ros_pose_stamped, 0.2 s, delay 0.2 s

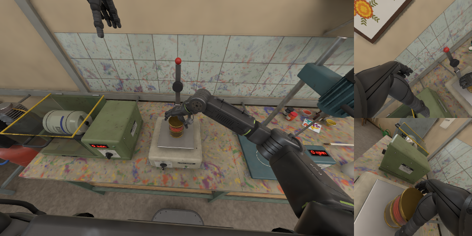R 507 32 228, 0 0 -100, 41 91 0, 81, tips 13 -19 99, 18 97 100, 3 98 101, -11 98 97, -24 95 81. L 502 204 616, 0 0 -100, -100 0 0, 81, tips 13 10 103, 18 -89 104, 3 -90 105, -11 -90 102, -24 -88 86. Camera 133 5 690, 66 4 -75, 6 -100 0
right_pose: {position: {x: 0.5069, y: 0.0322, z: 0.2279}, orientation: {x: -0.209, y: -0.978, z: -0.001, w: 0.001}}
right_gripper: {position: 0.0806}
right_thumb: {thumb_x: 0.0129, thumb_y: -0.0186, thumb_z: 0.0991}
right_index: {index_x: 0.0178, index_y: 0.0974, index_z: 0.0997}
right_middle: {middle_x: 0.0032, middle_y: 0.0978, middle_z: 0.1007}
right_ring: {ring_x: -0.0110, ring_y: 0.0980, ring_z: 0.0973}
right_little: {little_x: -0.0236, little_y: 0.0949, little_z: 0.0807}
left_pose: {position: {x: 0.5022, y: 0.2039, z: 0.6157}, orientation: {x: 0.707, y: -0.707, z: 0.000, w: 0.001}}
left_gripper: {position: 0.0806}
left_thumb: {thumb_x: 0.0126, thumb_y: 0.0103, thumb_z: 0.1033}
left_index: {index_x: 0.0178, index_y: -0.0890, index_z: 0.1043}
left_middle: {middle_x: 0.0033, middle_y: -0.0895, middle_z: 0.1053}
left_ring: {ring_x: -0.0106, ring_y: -0.0901, ring_z: 0.1021}
left_little: {little_x: -0.0237, little_y: -0.0879, little_z: 0.0857}

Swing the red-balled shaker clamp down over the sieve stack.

right_pose: {position: {x: 0.5074, y: 0.0314, z: 0.2483}, orientation: {x: -0.209, y: -0.978, z: 0.000, w: 0.001}}
right_thumb: {thumb_x: 0.0129, thumb_y: -0.0166, thumb_z: 0.1001}
right_index: {index_x: 0.0178, index_y: 0.0954, index_z: 0.1007}
right_middle: {middle_x: 0.0032, middle_y: 0.0979, middle_z: 0.1006}
right_ring: {ring_x: -0.0110, ring_y: 0.0960, ring_z: 0.0983}
right_little: {little_x: -0.0236, little_y: 0.0939, little_z: 0.0817}
left_pose: {position: {x: 0.5022, y: 0.2037, z: 0.6157}, orientation: {x: 0.707, y: -0.707, z: 0.000, w: 0.000}}
